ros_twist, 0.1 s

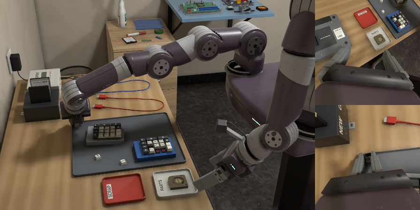R 638 -306 28, -2 -60 -80, -100 5 -1, 22. L 367 219 138, 49 -47 -73, -72 -70 -3, 94. Base. Camera 716 924 791, -25 -82 -51, -95 30 0

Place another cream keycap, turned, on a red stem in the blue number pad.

right_twist: {linear: {x: 0.000, y: 0.000, z: 0.000}, angular: {x: 0.00, y: 0.00, z: 0.00}}
right_gripper: {position: 0.022}
left_twist: {linear: {x: 0.000, y: 0.000, z: 0.000}, angular: {x: 0.00, y: 0.00, z: 0.00}}
left_gripper: {position: 0.094}
cmd_vel: {linear: {x: 0.000, y: 0.000}, angular: {z: 0.00}}
